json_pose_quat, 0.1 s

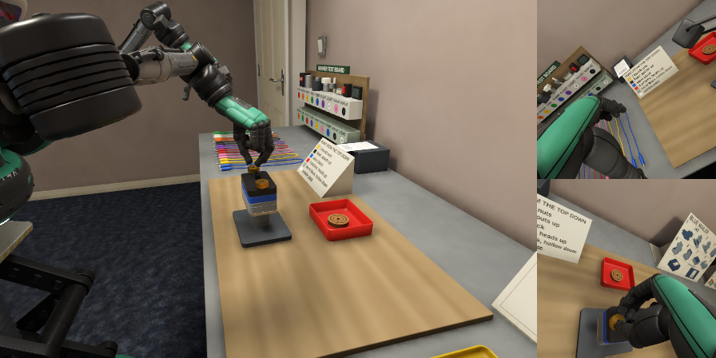R 567 62 960, 0 -1 -100, 90 -45 1, 7, tips 15 36 124, 24 58 126, 6 58 125, -10 40 66, -22 39 59. L 489 325 1068, 0 0 -100, -100 0 0, 96, tips 15 12 123, 21 -106 124, 4 -106 125, -12 -107 122, -28 -104 102. Camera 472 -537 1165, 19 90 -39, 98 -22 -3
{"right": {"position": [0.567, 0.062, 0.960], "rotation": [0.004, 0.850, 0.527, 0.001], "gripper": 0.007, "thumb": [0.015, 0.036, 0.124], "index": [0.024, 0.058, 0.126], "middle": [0.006, 0.058, 0.125], "ring": [-0.010, 0.040, 0.066], "little": [-0.022, 0.039, 0.059]}, "left": {"position": [0.489, 0.325, 1.068], "rotation": [0.001, 0.707, -0.707, 0.000], "gripper": 0.096, "thumb": [0.015, 0.012, 0.123], "index": [0.021, -0.106, 0.124], "middle": [0.004, -0.106, 0.125], "ring": [-0.012, -0.107, 0.122], "little": [-0.028, -0.104, 0.102]}}

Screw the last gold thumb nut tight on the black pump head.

{"right": {"position": [0.566, 0.062, 0.959], "rotation": [0.002, 0.691, 0.723, 0.001], "thumb": [0.015, 0.035, 0.124], "little": [-0.021, 0.039, 0.059]}, "left": {"position": [0.489, 0.325, 1.067]}}
